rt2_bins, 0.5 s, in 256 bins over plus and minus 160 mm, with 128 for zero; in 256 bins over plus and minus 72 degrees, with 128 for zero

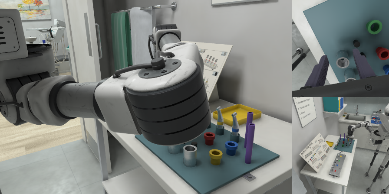R 582 -77 99, 1 0 -100, 96 -27 1, 48. Base. Camera 155 -544 370, 57 76 -32, 79 -61 -5

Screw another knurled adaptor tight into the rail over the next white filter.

0 118 101 110 128 128 142 143 128 128 128
